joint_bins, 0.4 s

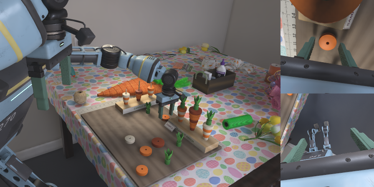R joints 158 43 -81 104 -51 115 -108, 378 -209 454, 0 0 -100, 0 -100 0, 110. L joints 113 40 -98 53 94 -78 -36, 641 407 43, 0 -1 -100, -75 -66 1, 59. Torso joints 376. Base. Camera 610 -663 704, -9 88 -46, 99 12 5

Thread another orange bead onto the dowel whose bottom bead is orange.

128 128 128 128 128 128 128 255 124 126 129 125 127 131 126 137 128 128 128 128
